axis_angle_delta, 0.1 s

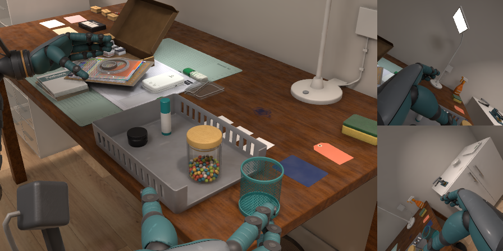R 524 -112 1064, 4 99 -16, 99 -5 -9, 96, tips 15 -12 123, 21 106 124, 4 106 125, -13 107 122, -28 104 102. L 234 433 995, 97 -13 -19, -19 -92 -33, 96, tips 15 12 123, 21 -106 124, 4 -106 125, -13 -107 122, -28 -104 102. Camera 553 -453 1355, -12 86 -50, 99 13 -1

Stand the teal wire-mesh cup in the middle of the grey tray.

right position: 0.0 0.0 0.0; rotation: 0.09 -0.97 0.24 0.1
left position: 3.0 -1.4 -0.5; rotation: 0.80 0.37 -0.47 9.5
